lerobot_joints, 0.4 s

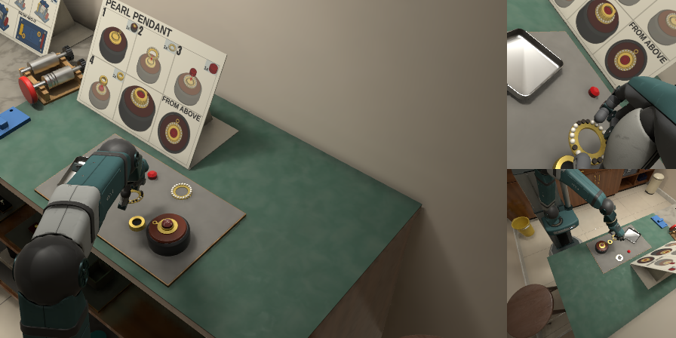R joints -34 11 102 34 12, 499 322 82, -13 7 -99, 91 41 -9, 28, tips 16 18 107, 16 77 108, 6 44 68. Torso joints 474. Camera -124 -513 1164, 56 44 -70, 63 -78 1
{"j1.pos": -33.9, "j2.pos": 11.4, "j3.pos": 102.0, "j4.pos": 34.3, "j5.pos": 12.1, "grip.pos": 29, "thumb_x.pos": 16.3, "thumb_y.pos": 17.7, "thumb_z.pos": 107.2, "index_x.pos": 16.1, "index_y.pos": 76.7, "index_z.pos": 107.9, "middle_x.pos": 6.4, "middle_y.pos": 43.8, "middle_z.pos": 67.7, "t1.pos": 474.1}

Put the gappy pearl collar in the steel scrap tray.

{"j1.pos": -42.3, "j2.pos": 24.7, "j3.pos": 84.4, "j4.pos": 43.4, "j5.pos": 12.1, "grip.pos": 13, "thumb_x.pos": 16.3, "thumb_y.pos": 28.7, "thumb_z.pos": 104.2, "index_x.pos": 18.1, "index_y.pos": 64.7, "index_z.pos": 103.9, "middle_x.pos": 6.3, "middle_y.pos": 43.8, "middle_z.pos": 65.7, "t1.pos": 474.1}
